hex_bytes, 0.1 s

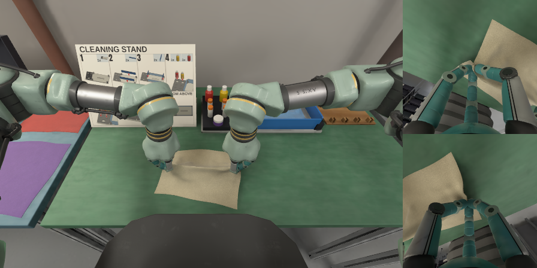R 109 474 290, 8 100 0, 50 -4 -87, 0, tips 0 -14 145, 6 -1 148, -4 0 147. L -110 475 292, -7 100 -1, 50 4 86, 5, tips 0 20 144, 5 2 148, -4 5 147. Base. Head 0 48. Camera 537, 0 75 67, 100 0 0

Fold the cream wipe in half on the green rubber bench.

7F78167C1800800800EA48008008008008008008008008007F27DF7C1800800800D8C800800800800800800800800800800800800800800
